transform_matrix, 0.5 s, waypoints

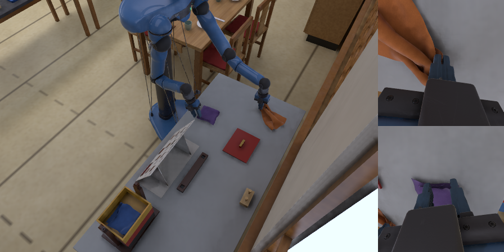R 370 -262 66, 41 0 -91, -90 -16 -40, 32. L 696 65 37, 12 0 -99, -99 -5 -12, 2. Base. Camera 947 -1230 1531, -32 48 -82, 83 55 0
right matrix: 0.149 -0.902 0.406 0.370 -0.987 -0.163 -0.002 -0.262 0.068 -0.400 -0.914 0.066; gripper: 0.032
left matrix: 0.050 -0.992 0.115 0.696 -0.999 -0.050 0.003 0.065 0.003 -0.115 -0.993 0.037; gripper: 0.002
base: 0.000 0.000 0.000

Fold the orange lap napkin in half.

right gripper: 0.033
left matrix: 0.049 -0.985 0.166 0.691 -0.999 -0.049 0.008 0.065 0.001 -0.167 -0.986 0.055; gripper: 0.004
